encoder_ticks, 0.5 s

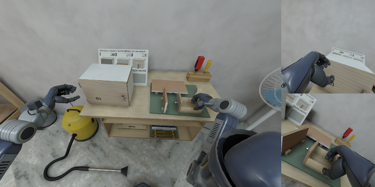R joints 68 19 -12 111 33 -84 -18, 402 -490 96, 28 2 -96, 88 -42 24, 28, tips 15 25 124, 24 68 125, 6 68 125, -10 40 66, -21 39 60. L joints 66 56 -80 104 53 -23 57, 590 146 237, 44 -77 -47, -88 -25 -42, 36, tips 15 -21 124, 21 -72 125, 4 -72 125, -12 -73 122, -27 -75 109. Torso joints 581. Base. Head -20 43. Camera 111 -28 598, 69 -25 -68, -34 -94 0
2824,2263,1911,3307,2421,1090,1847,28,15,25,124,24,68,125,6,68,125,-10,40,66,-21,39,60,2798,2691,1141,3230,2647,1783,2702,36,15,-21,124,21,-72,125,4,-72,125,-12,-73,122,-27,-75,109,581,0,0,2048,1821,2536

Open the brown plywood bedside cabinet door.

2821,2217,1913,3259,2419,1165,1795,28,15,25,124,24,69,125,6,69,125,-10,41,66,-21,39,60,2798,2691,1141,3230,2647,1783,2702,36,15,-21,124,21,-72,125,4,-72,125,-12,-72,122,-27,-75,109,581,0,0,2048,1821,2536
